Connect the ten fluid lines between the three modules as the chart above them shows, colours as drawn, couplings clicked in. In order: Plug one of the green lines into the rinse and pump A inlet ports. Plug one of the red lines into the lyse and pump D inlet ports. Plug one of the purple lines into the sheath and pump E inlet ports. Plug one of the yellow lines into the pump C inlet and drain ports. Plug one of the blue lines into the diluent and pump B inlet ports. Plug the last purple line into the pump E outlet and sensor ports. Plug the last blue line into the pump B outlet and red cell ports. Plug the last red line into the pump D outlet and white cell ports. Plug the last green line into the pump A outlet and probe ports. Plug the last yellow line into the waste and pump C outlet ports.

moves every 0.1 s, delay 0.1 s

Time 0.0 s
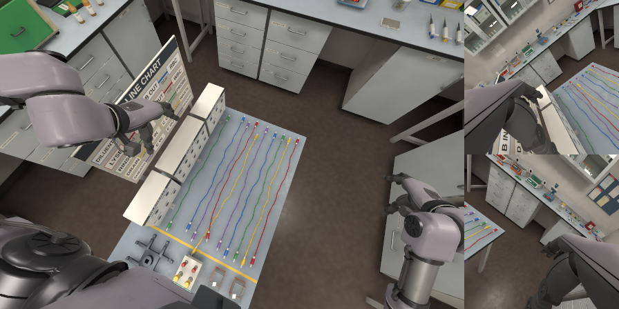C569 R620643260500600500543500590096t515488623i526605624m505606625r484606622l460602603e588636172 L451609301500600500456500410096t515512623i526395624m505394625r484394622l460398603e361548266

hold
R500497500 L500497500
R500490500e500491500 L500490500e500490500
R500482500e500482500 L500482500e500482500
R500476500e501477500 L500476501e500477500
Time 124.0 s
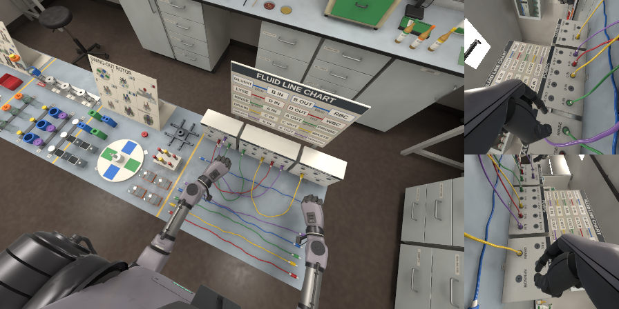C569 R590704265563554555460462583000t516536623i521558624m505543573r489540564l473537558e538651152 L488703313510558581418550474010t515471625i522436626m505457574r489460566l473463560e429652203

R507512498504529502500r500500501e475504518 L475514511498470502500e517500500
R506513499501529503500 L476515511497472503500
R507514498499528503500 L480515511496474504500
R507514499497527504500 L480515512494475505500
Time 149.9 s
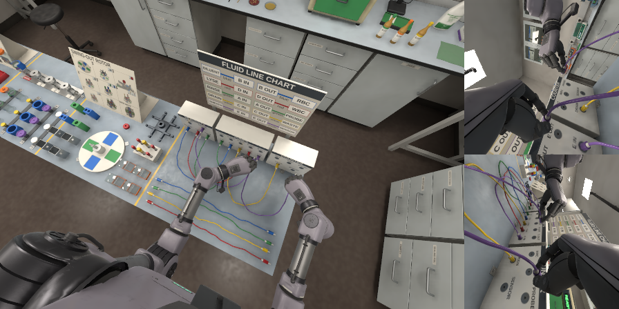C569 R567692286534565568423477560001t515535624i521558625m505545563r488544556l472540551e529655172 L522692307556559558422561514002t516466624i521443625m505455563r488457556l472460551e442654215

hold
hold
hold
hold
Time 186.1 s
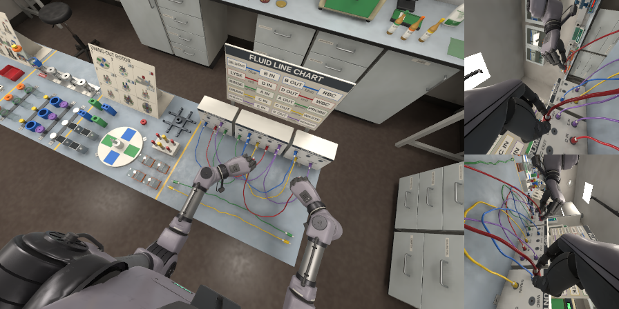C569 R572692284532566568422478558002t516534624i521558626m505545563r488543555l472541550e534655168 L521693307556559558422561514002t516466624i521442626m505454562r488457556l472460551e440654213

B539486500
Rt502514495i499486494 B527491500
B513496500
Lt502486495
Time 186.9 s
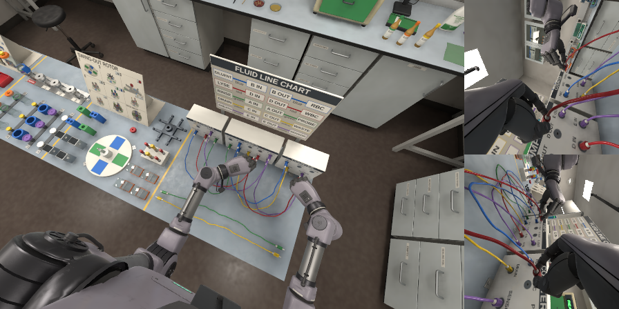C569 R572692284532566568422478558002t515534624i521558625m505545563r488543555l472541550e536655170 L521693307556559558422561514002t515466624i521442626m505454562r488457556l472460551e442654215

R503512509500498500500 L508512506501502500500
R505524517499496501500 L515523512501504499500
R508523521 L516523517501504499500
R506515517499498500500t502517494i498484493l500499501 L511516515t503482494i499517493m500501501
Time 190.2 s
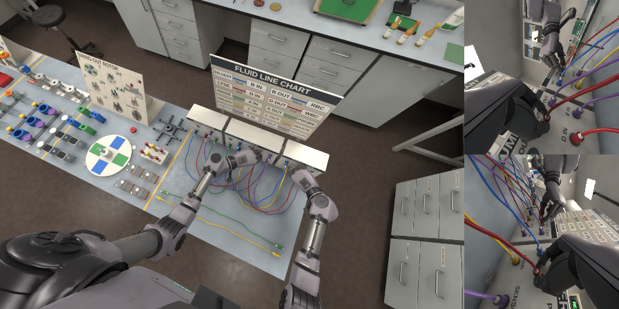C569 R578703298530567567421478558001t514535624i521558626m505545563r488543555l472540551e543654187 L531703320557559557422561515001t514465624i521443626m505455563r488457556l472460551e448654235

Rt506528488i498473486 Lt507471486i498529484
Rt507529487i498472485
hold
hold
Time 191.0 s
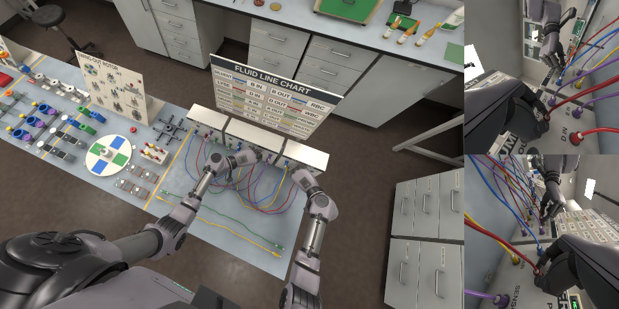C570 R578703299530568567421478558000t513536624i521557625m505545563r488543555l472540551e544654188 L531703320557560557422561514000t513464623i521443626m505455563r488457556l472460551e448653236

R503497509 L504496509
R503496511 L505496510
R504495512 L505495512
R505495513 L505495513
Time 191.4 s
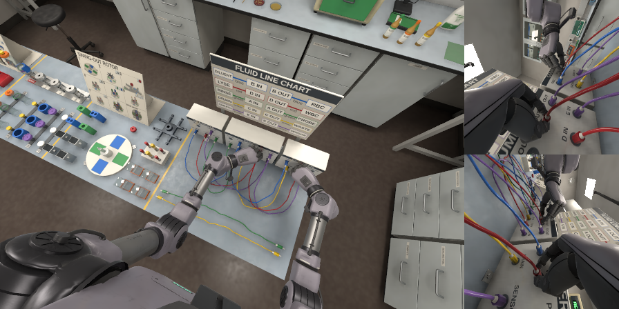C570 R578703300530568567421478558000t514536624i521557625m505545563r488543555l472540551e544654189 L531703321557560556422561514000t514465623i521443625m505455563r488457556l472460551e449653237

hold
R505495512 L505495511
Rt505529487i498471485
hold
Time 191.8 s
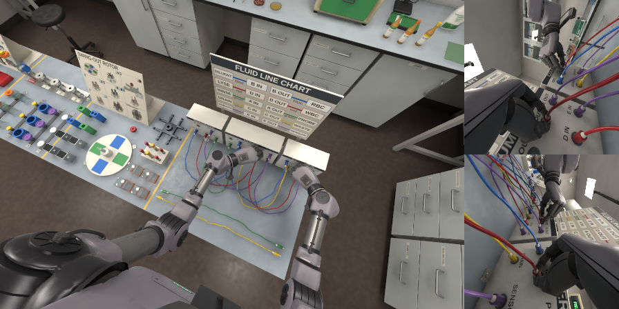C570 R578703301530568567421478558001t514535624i521557625m505545563r488543555l472540551e545653190 L532703322557560556422561514001t514465623i521443625m505455563r488457556l472460551e449653238

R503496509t503522491i498478489 Lt504477491i498522490
R503498506t501508498i499492497 L502497506t501492498i499508497
R502499503500500500500t501500500i500501500 L501499503500500500500t500501500i500499500
R500498499t501500500 L499498500
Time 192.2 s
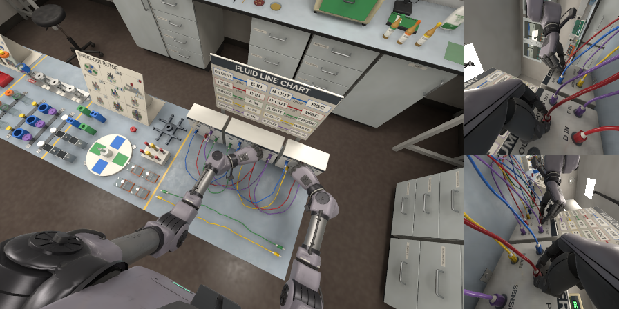C570 R578703300530568567421478558002t513535624i521558625m505545563r488543555l472540551e544654190 L532703322557560556422561514002t514466624i521443626m505455563r488457556l472460551e449653237

R498495495t501499500i500501500 L496496496t500501500
R494489485 L490491486i500499500
R490485475t500497500i500503500 L484486478t500503500i500497500
R488484466t500495500i500505500m500499505r500498504l500499503 L481484470t501505500i501494500m500501504r500501503l500501503
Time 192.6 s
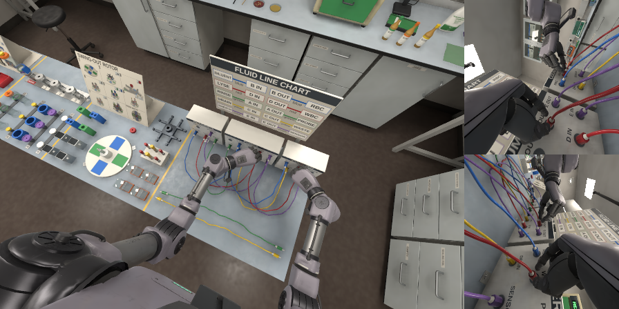C569 R577700296530568567421478558004t514533624i522559625m505545563r488543555l472540551e542654186 L529700318557560556422561514004t514467624i521442626m505455563r488457556l472460551e447654232

R488484461m500498507r500499505l500499504 L480484465t501504500m500500506r500501505l500501504
R489487462i500503500m500498508r500499505l500499504 L484488465m500500506r500501505l500501505
R491491470t501499500m500500506r500499506l500499505 L488490472i500498500m500500506r500501505l500501505
R494494481i500501500m500501504r500499505 L492493482t500500501m500501505r500501505l500501504
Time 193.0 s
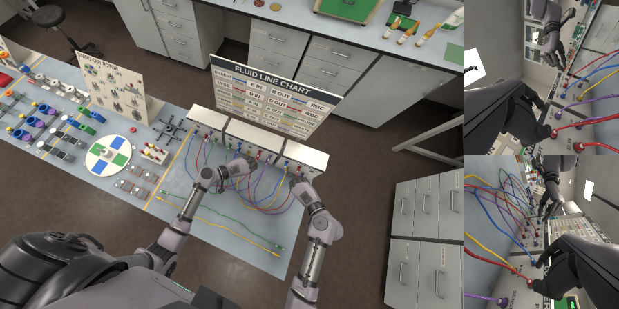C569 R571693280530568567421478558009t514529624i522564626m505543571r488541561l473539556e536654167 L520694303557560556422561514010t515471624i522436625m505456570r488458561l473461556e441654212

R497497488m500501503r500499504l500499503 L495496489m500501504r500501504l500501503
R499498495l500499502 L498498495r500501503
Rr500500501 Lm500500501
Rr500500501 Ll500500501
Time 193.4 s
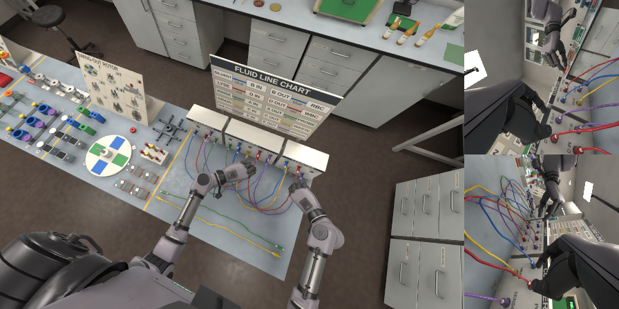C569 R570692277530568567421478558010t515529624i522565626m505544574r489540565l473537559e536654163 L519693300557560556422561514010t515471625i522435625m505457574r489460566l473462559e440653209

hold
B499501500
B493503500
B482507500
B469512500
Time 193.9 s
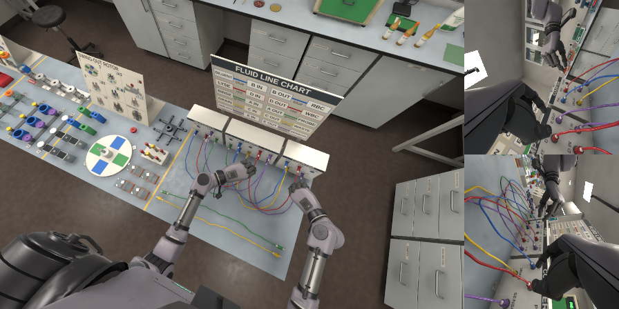C569 R570692277530568567421478558010t515529624i522565626m505544574r489540566l473537559e536654163 L519692301557560556422561514010t515471625i522435625m505457574r489460566l473462560e440653209

B457516500
B448519500
B443522500
B441523500
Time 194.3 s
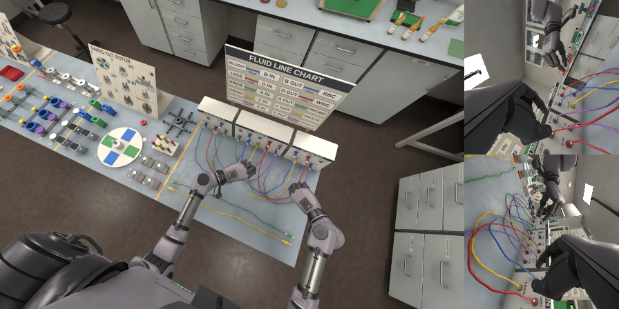C569 R570692277530568567421478558010t515529624i522565626m505544574r489540566l473537559e536654163 L519693300557560556422561514010t515471625i522435625m505457574r489460566l473462560e440653209

B443522499
B447520499
B453518500
B463514500
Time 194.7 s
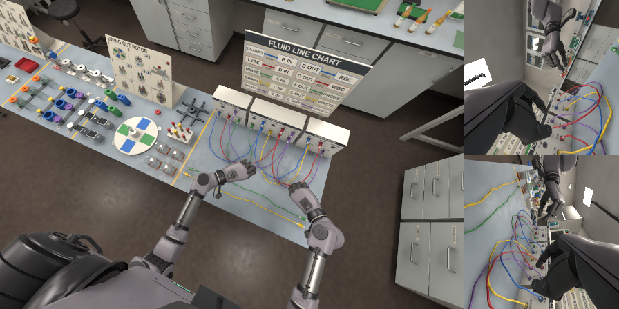C570 R570692276530568567421478558010t515529624i522565626m505544574r489540566l473537559e536654163 L519693300557560556422561514010t515471625i522435625m505457574r489460566l473462560e440653209

B475510500
B488505500
hold
hold
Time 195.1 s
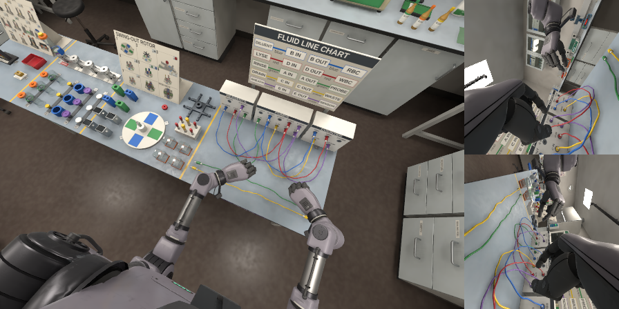C569 R570692277530568567421478558010t515529624i522565626m505544574r489540566l473537559e536654163 L519693300557560556422561514010t515471625i522435625m505457574r489460566l473462560e440653209

hold
hold
hold
R511511488502504498500 L476508506503498505500t500498500
R521521478504510496500t500504499i499496499m500500499r500500499l500500499 L454515512505494509500t500499500i500501500
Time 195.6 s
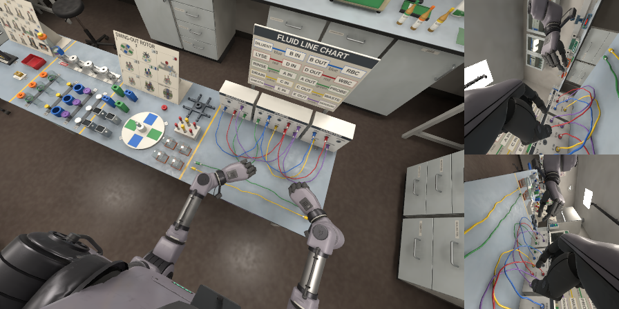C569 R570692277530568567421478558010t515529624i522565626m505544574r489540566l473537559e536654163 L519693300557560556422561514010t515471625i522435625m505457574r489460566l473462560e440653209

R519524476508516498500t500501500i500499500m500499500r500499500l500501500 L452516509504485506500
R515519482512522500500t500503499i500497499m500499500r500499500 L462512508503476501500
R513516484512526500500t501506499i500494498m500500498r500500498l500500499 L468511507501471499500
R510514487510527501500t500499501i500501501m500501500r500501500l500499500 L470510507501470499500
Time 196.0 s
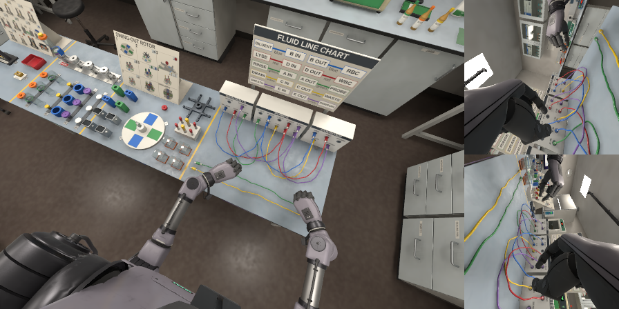C569 R578700269546560566434473570007t515530624i522563625m505543574r489540566l473538559e536652153 L501698305540561569416554501009t515470625i522436625m505457574r489460566l473462560e429652205

R509513490509528502500i500503501 L471510508500469500500
R508513491507528502500m500500502l500500501 L472510507499469500500
R508513492504528502500r500500501 L473510508498470501500
R508513493502528503500t500499500 L473511508497471502500
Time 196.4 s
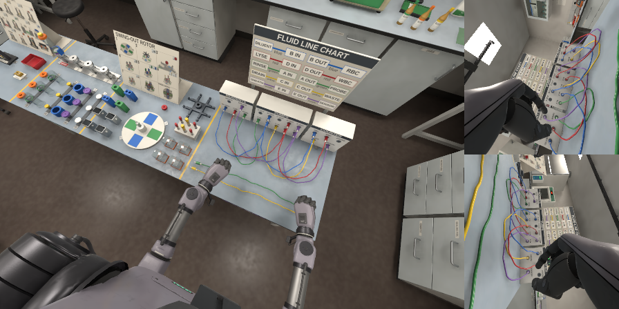C569 R583705263568554550467461586008t515530625i522563625m505544574r489541566l473537559e526651153 L487702309508561579424555465009t515470625i522436625m505457574r489460566l473462560e430650198

R507512494501526503500 L475511509496472503500
R507511495500524503500 L477512508496474503500
R506511496498522503500 L477513508495475504500
R506511496497521503500 L477514508494476506500
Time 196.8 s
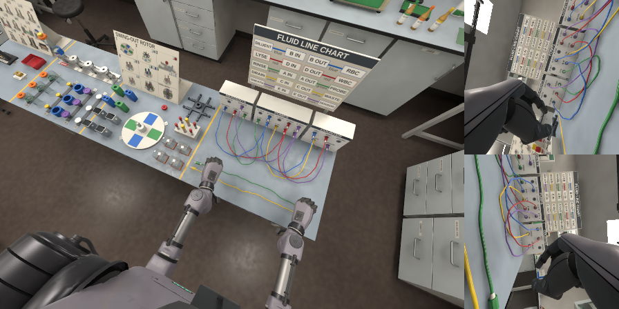C569 R587711259579556524502459591009t515529625i522564625m505543575r489540566l473537560e519652160 L475708313476564573442550436009t515470625i522436625m505457574r489460566l473462560e437650198

R506512497495521503500 L477515509492476507500
R506511497494520503500 L478515510492477508500
R507512497492519504500 L478516511491478509500
R507512497491519504500 L478516510490479509500
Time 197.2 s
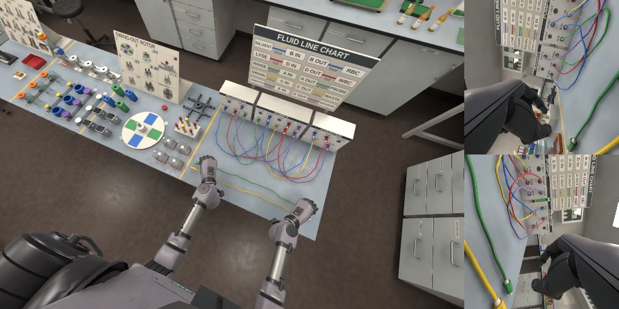C569 R590716257580560496531465588009t515529625i522564625m505543575r489540566l473537560e517653169 L464714316448567553463538416009t515470625i522436625m505457574r489460566l473462560e442652206

R506510498492516504500 L482514508491483509500
R504508499493511503500 L487511507492487508500
R503505498495507502500 L492508505494491505500
R502503499497505501500 L495504503496495503500
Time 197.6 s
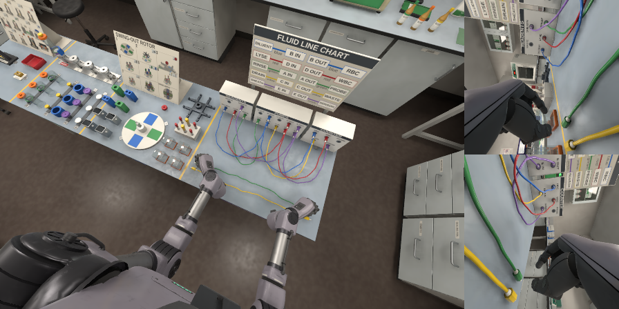C569 R592720254572563470553478582009t515529625i522564625m505543575r489540566l473537560e521654180 L455720319428563528483523404009t515470625i522436625m505457574r489460566l473462560e446654221

L497502501
hold
L500500500
hold
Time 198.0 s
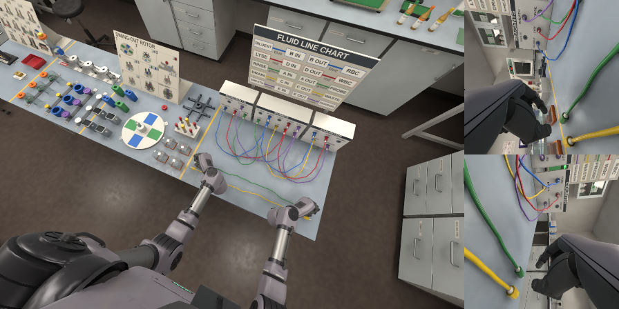C569 R592721254571562467555479581009t515529625i522564625m505543575r489540566l473537560e521654181 L453721319426563525485520403009t515470625i522436625m505457574r489460566l473462560e446654222

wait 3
R501501501 L501500501
hold
L501500501
hold
hold
R500509501499500501500 L501510500
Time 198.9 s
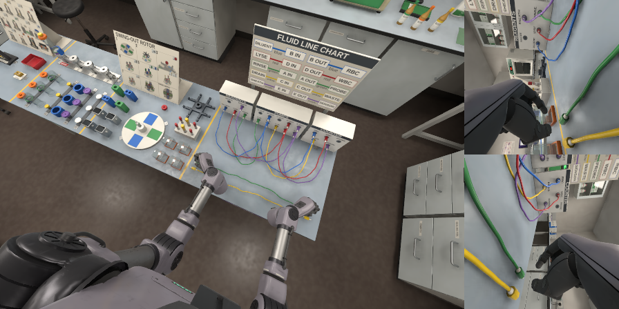C569 R593721254571562467555479581009t515529625i522564625m505543575r489540566l473537560e521654181 L454721320426563525485520403009t515470625i522436625m505457574r489460566l473462560e446654222

R500519502499499501500 L501520500500499500500
R500519502 L501520500
R500515501 L501515500
R500511500 L500512499
